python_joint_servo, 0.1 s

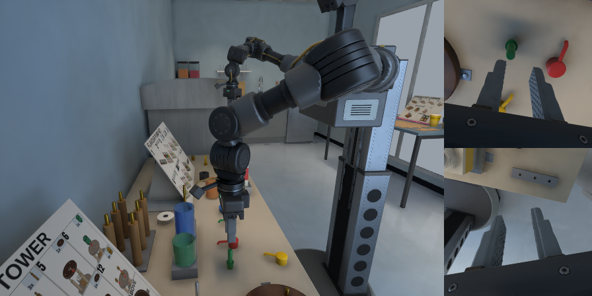R joints 125 45 -121 123 -72 17 134, 449 -313 302, 1 0 -100, 50 -86 0, 30. L joints 96 52 -124 88 -60 5 -49, 514 459 100, 0 -1 -100, 8 -100 1, 28. Torso joints 804. Base. Camera 552 981 486, -4 -96 -29, -100 4 -1
right.servo_j([2.179, 0.781, -2.111, 2.141, -1.263, 0.299, 2.337])
right.gripper.move(0.030)
left.servo_j([1.673, 0.904, -2.171, 1.539, -1.052, 0.085, -0.856])
left.gripper.move(0.028)
torso.move(0.804)
base.move(0.000, 0.000, 0.000)

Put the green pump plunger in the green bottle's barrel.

right.servo_j([2.179, 0.782, -2.111, 2.141, -1.263, 0.299, 2.336])
left.servo_j([1.663, 0.910, -2.176, 1.508, -1.041, 0.088, -0.887])
